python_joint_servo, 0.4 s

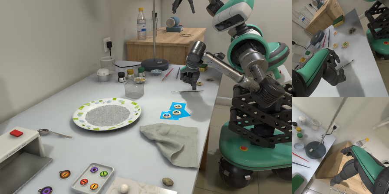R joints 159 11 -68 76 -93 112 -115, 521 28 323, 0 0 -100, 100 0 0, 96, tips 15 -12 123, 21 106 124, 4 106 125, -13 107 122, -28 104 102. L joints -17 61 78 110 117 -107 -62, 371 466 20, 1 0 -100, -37 93 0, 12, tips 17 -27 107, 18 -66 108, 6 -43 74, -10 -40 66, -21 -39 59. Torso joints 14. Camera 210 1420 414, 35 -84 -42, -93 -37 -3
right.servo_j([2.773, 0.192, -1.184, 1.329, -1.629, 1.963, -2.008])
right.gripper.move(0.096)
right.move_thumb(0.015, -0.012, 0.123)
right.move_index(0.021, 0.106, 0.124)
right.move_middle(0.004, 0.106, 0.125)
right.move_ring(-0.013, 0.107, 0.122)
right.move_little(-0.028, 0.104, 0.102)
left.servo_j([-0.297, 1.072, 1.356, 1.914, 2.041, -1.876, -1.077])
left.gripper.move(0.012)
left.move_thumb(0.017, -0.027, 0.107)
left.move_index(0.018, -0.066, 0.108)
left.move_middle(0.006, -0.043, 0.074)
left.move_ring(-0.010, -0.040, 0.066)
left.move_little(-0.021, -0.039, 0.059)
torso.move(0.014)

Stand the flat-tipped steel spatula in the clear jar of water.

left.servo_j([-0.300, 1.052, 1.335, 1.924, 2.024, -1.861, -1.096])
left.move_middle(0.006, -0.044, 0.074)
left.move_little(-0.021, -0.040, 0.059)
